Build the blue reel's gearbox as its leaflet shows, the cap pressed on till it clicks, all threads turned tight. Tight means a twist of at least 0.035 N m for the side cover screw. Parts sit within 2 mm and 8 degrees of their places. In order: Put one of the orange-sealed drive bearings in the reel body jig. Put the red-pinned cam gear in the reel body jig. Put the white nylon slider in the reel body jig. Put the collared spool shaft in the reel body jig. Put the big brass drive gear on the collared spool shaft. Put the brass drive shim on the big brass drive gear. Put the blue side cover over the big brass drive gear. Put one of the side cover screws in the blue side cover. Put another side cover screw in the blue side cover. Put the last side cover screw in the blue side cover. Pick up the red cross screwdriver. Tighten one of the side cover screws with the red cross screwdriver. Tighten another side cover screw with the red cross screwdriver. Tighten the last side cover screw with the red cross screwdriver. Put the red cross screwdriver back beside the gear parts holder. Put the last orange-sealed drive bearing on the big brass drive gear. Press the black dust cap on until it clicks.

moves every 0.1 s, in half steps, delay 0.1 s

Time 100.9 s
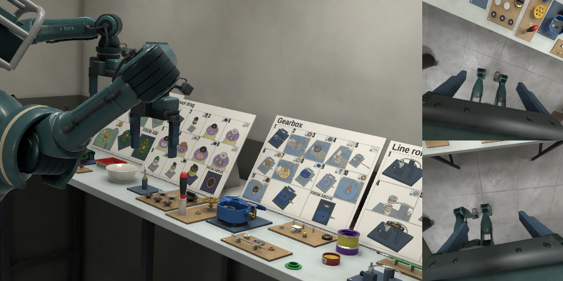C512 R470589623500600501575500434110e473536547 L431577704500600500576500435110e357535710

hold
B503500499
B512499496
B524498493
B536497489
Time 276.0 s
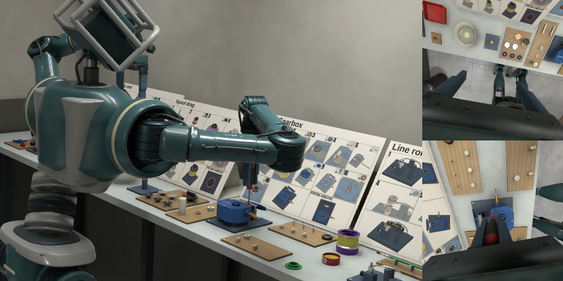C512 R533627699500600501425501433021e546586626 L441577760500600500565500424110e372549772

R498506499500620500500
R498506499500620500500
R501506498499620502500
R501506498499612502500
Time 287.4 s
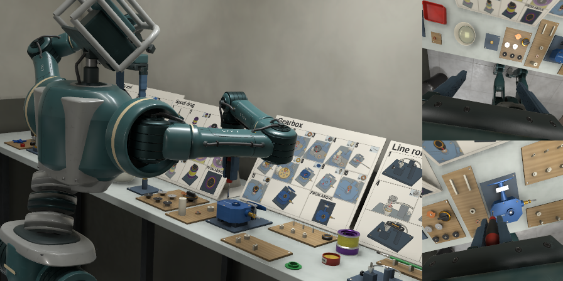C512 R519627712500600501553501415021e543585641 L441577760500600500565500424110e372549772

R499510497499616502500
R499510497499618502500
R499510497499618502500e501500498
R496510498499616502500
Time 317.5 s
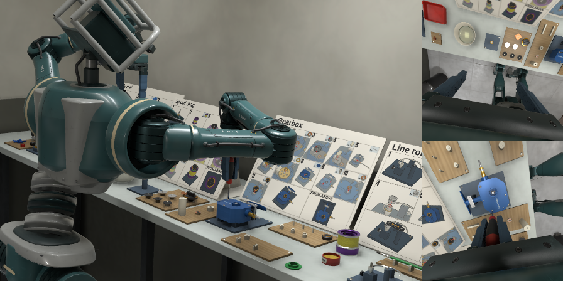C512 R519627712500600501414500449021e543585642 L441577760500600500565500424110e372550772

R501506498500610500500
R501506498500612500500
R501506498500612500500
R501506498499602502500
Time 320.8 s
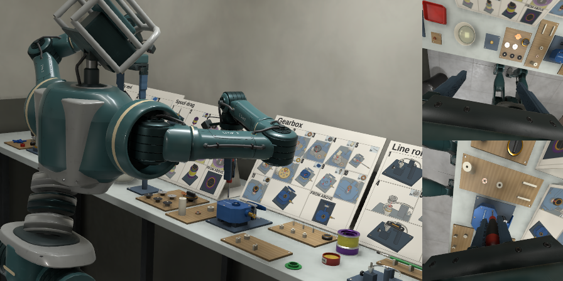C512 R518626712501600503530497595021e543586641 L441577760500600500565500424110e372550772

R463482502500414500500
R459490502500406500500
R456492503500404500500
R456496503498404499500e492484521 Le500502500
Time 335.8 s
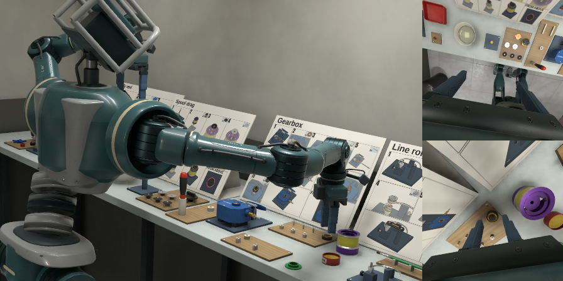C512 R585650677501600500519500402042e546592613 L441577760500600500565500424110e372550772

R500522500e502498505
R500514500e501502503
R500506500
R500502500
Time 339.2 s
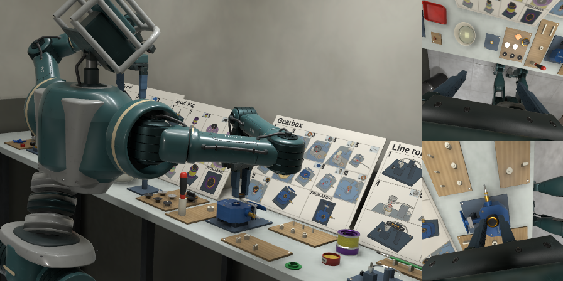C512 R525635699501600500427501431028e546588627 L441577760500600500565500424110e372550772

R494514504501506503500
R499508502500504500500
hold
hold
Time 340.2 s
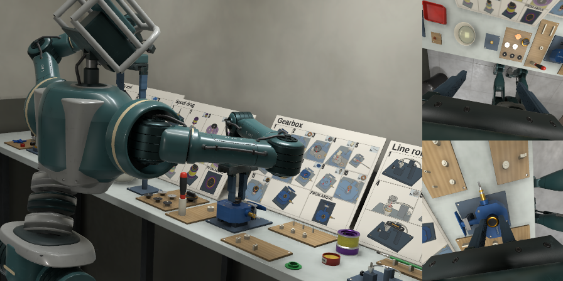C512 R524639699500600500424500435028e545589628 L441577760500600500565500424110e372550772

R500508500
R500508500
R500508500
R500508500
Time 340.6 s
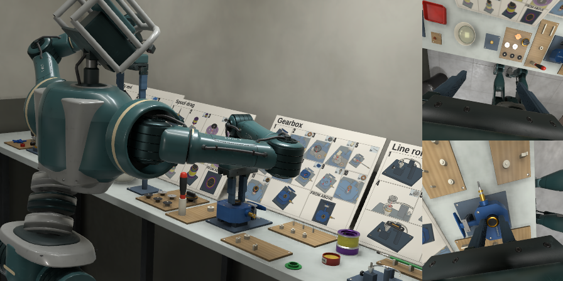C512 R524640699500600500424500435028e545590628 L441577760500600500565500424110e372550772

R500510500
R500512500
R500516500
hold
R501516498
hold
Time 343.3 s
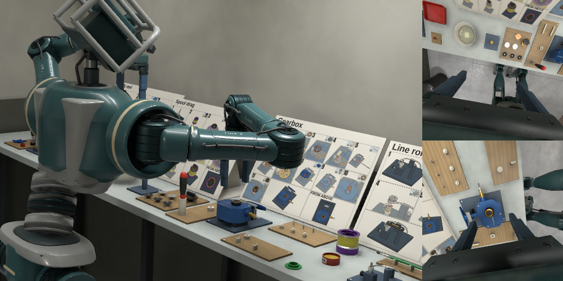C512 R521625697500600501424500435070e546583628 L441577760500600500565500424110e372550772

R477460478e498456490
R485476486e499476493
R493488492e498492499
Re500498500
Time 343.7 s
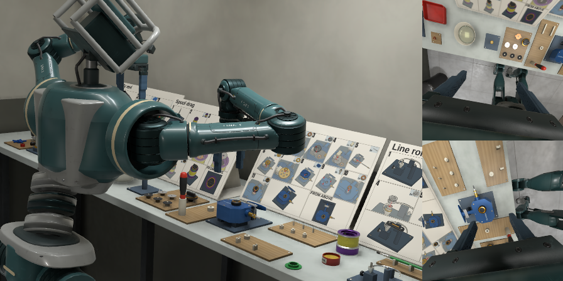C512 R517615693500600501424501435070e546575625 L441578760500600500565500424110e372550772

hold
hold
hold
hold
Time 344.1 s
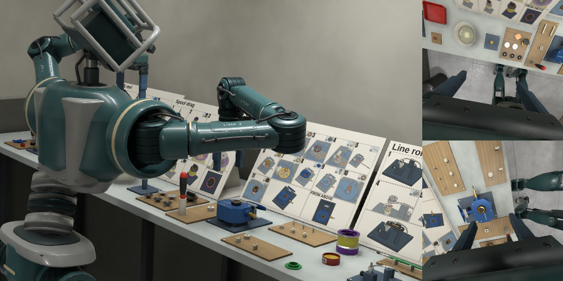C512 R516615693500600500424500435070e546575625 L441577760500600500565500424110e372550772

hold
hold
hold
hold
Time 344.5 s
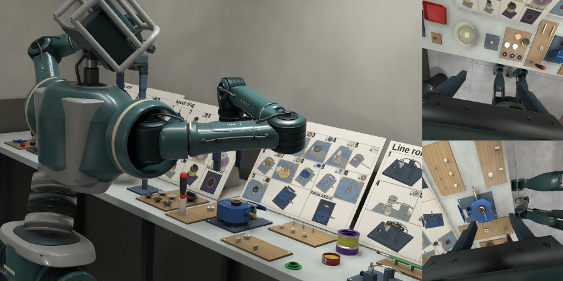C512 R516615693500600500424500435070e546575625 L441577760500600500565500424110e372550772

hold
hold
hold
hold
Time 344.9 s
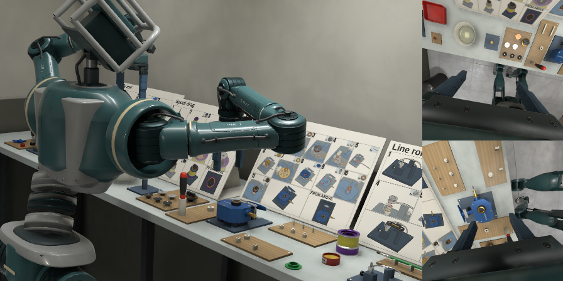C512 R516615693500600500424500435070e546575625 L441577760500600500565500424110e372550772

done
